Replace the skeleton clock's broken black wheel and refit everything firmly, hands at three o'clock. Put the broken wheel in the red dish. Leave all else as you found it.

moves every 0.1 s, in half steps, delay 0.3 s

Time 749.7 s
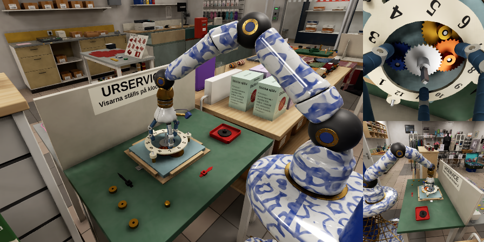C529 R481618426496600495437494422097t500446647i550530648m451529648e550516407

R498436498498502500500t500511491i489494496m510494492
R488448488498514498500t500511489i489494493m511494489
R476466471500528498500t500508492i490494488m510494489
R456482444499540496500t500502497i491495489m504498494
R439488424499548496500i497498494m503498497
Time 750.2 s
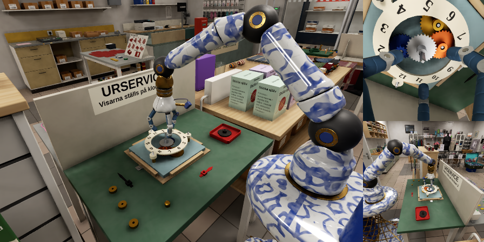C529 R481605425495600495436493424064t500462640i537521644m466520641e553512405

R427498411501552496500i497498497
R425506407501550496500t500501499
R424512406502548498500t500503497
R427518407502548498500t500504499i497498499m503498499
R427526407502550498500t500508498i490494495m510494495
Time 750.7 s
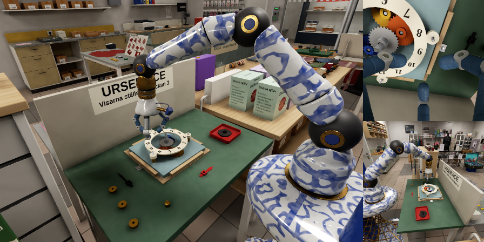C529 R466602407497600496411496456048t500466636i527515633m474515633e544512395

R427534409502550500500t500500499i499500500m501499500
R432548415502548500500t500500499i503502501m497502501
R441560423502546500500t500498500
R456574444502540502500
R473582467500530502500i501501501
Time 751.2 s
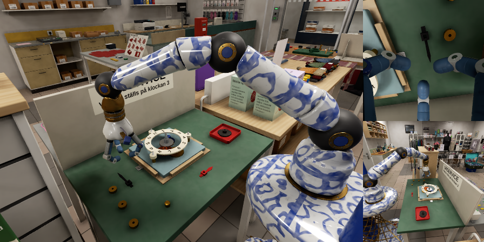C529 R446608382499600498400499500036t500471633i522512631m479512631e527525380

R490570487500516502500
R498550498500506502500
R502524502
R500508502
hold
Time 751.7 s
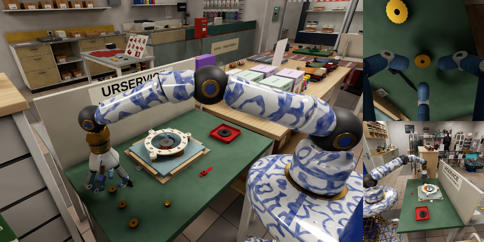C529 R438627372499600499404500527044t500470633i526515633m474515632e516542371

hold
R502510502t500504500i498498500m502499500
R503520504t500506500i496497500m504498500
R501524504i496497500
R500520502t500504500i496498500m504498500
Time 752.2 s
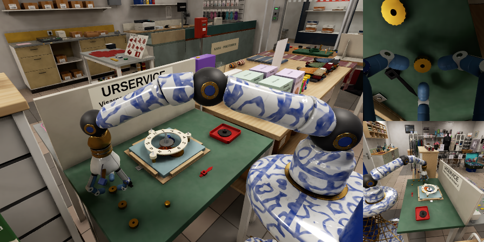C529 R438629372499600499404499527044t500470633i526515633m474515632e516543371

R500512500t500503500i495498500m504498500
Rt500503500i495498500m504498500
Rt500503500i496497500m504498500
Rt500503500i496497500m504497500
Rt500503500i496497500m504497500
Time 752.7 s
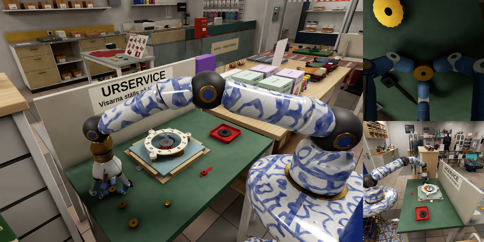C529 R438634372499600499404499527030t500477633i520512633m480512632e515546371

Rt500499500i499500500m504497501
R500498502t500500499i499499499m500500501
Rt500504497i494497496m504498497
R500498500t500508495i490494493m508496493
R500494500t500507496
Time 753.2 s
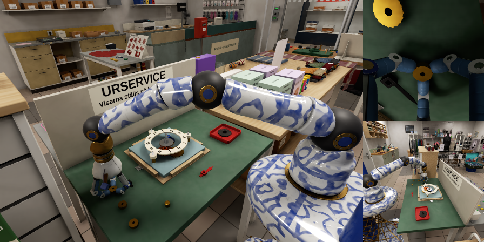C529 R438634372499600499404499527022t500479633i516509633m484509633e515546371

R500484500t500506497i492495495
R502474500500494500500m507496496
R505472503500474498500m506496496
R510472511500450498500
R521470521500422500500i492494495m507495496
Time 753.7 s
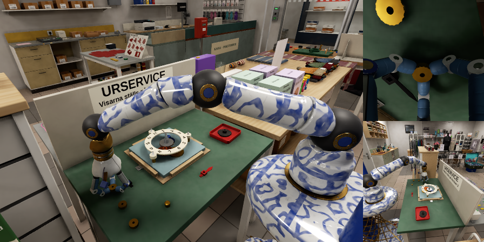C529 R438633372499600499404499527019t500481632i514509632m486509631e516545371

R532464530500402500500t500507496i491493494m508495495
R539464537500392500500t500508495i490493493m509494494
R542466541500390500500t500509495i490493493m510494493
R544466542500390500500
R545468544500388498500
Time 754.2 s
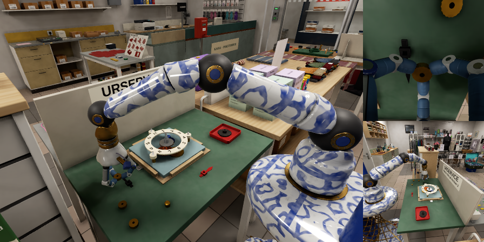C529 R443623377499600499407499463019t500481632i514508632m486508631e520537377

R545470544500388498500e542472557
R546472544500388500500
R546474544500388500500
R544476542500390500500
R542480541500392500500
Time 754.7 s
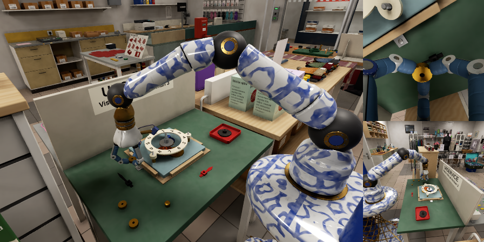C529 R455615389499600499485499401019t500481632i514508632m486508631e530525390

R539482537500396500500
R532488528500414500500
R523494521500432500500
R514498514500450500500i490492493m509493494
R509502509500460500500
